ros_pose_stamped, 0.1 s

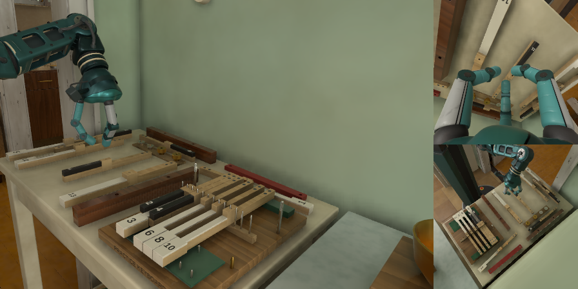R 385 -220 100, -1 -1 -100, 61 79 -1, 23, tips 0 -19 151, 17 10 151, -17 10 151. Base. Camera -321 -524 358, 94 5 -33, 7 -100 6
pose: {position: {x: 0.3849, y: -0.2203, z: 0.1001}, orientation: {x: -0.322, y: -0.947, z: 0.005, w: 0.003}}
gripper: {position: 0.0226}
thumb: {thumb_x: 0.0000, thumb_y: -0.0190, thumb_z: 0.1511}
index: {index_x: 0.0175, index_y: 0.0101, index_z: 0.1505}
middle: {middle_x: -0.0170, middle_y: 0.0098, middle_z: 0.1506}
base: {forward: 0.0000, left: 0.0000, turn_left: 0.000}

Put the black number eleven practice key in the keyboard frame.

pose: {position: {x: 0.3974, y: -0.1823, z: 0.0830}, orientation: {x: -0.322, y: -0.947, z: -0.002, w: -0.002}}
gripper: {position: 0.0294}
thumb: {thumb_x: 0.0000, thumb_y: -0.0229, thumb_z: 0.1519}
index: {index_x: 0.0199, index_y: 0.0112, index_z: 0.1522}
middle: {middle_x: -0.0204, middle_y: 0.0119, middle_z: 0.1523}
base: {forward: -0.0003, left: 0.0000, turn_left: 0.000}
